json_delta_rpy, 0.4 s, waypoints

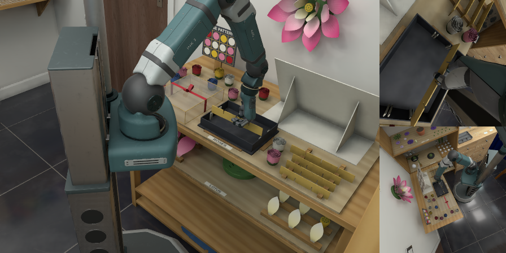R 412 249 78, -43 44 -79, 26 -77 -58, 0, tips 38 57 115, 21 46 120, 5 46 118. Base. Camera 38 -822 859, 15 79 -59, 99 -15 5

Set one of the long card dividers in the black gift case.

{"arm": {"position": {"x": -1.4, "y": 1.0, "z": -6.0}, "rotation": {"roll": 0.0, "pitch": 0.0, "yaw": 0.5}, "thumb": {"thumb_x": -5.3, "thumb_y": -1.2, "thumb_z": 1.6}, "index": {"index_x": -0.2, "index_y": -0.7, "index_z": -0.5}, "middle": {"middle_x": 0.0, "middle_y": -0.1, "middle_z": 0.0}}}
